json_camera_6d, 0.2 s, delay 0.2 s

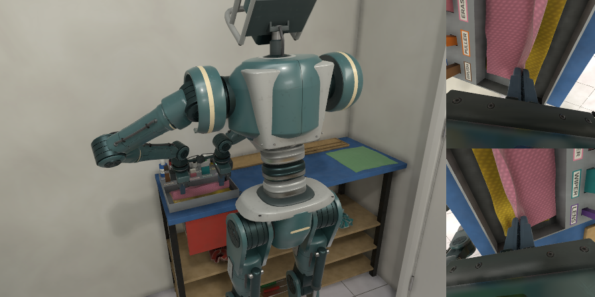R -8 146 1321, -2 81 59, -32 -56 76, 2. L -170 176 1273, -1 80 59, 31 57 -76, 2. Base. Camera 685, -6 -93 -37
{"right": {"position": [-0.008, 0.146, 1.321], "rotation": [-0.949, 0.169, -0.267, -0.315, -0.564, 0.763], "gripper": 0.002}, "left": {"position": [-0.170, 0.176, 1.273], "rotation": [0.949, -0.176, 0.261, 0.314, 0.567, -0.761], "gripper": 0.002}, "base": [0.000, 0.000, 0.000]}

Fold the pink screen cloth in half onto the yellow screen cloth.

{"right": {"position": [-0.001, 0.170, 1.311], "rotation": [-0.949, 0.170, -0.266, -0.313, -0.615, 0.724], "gripper": 0.000}, "left": {"position": [-0.162, 0.199, 1.264], "rotation": [0.949, -0.174, 0.261, 0.312, 0.620, -0.720], "gripper": 0.000}, "base": [0.000, 0.000, 0.000]}
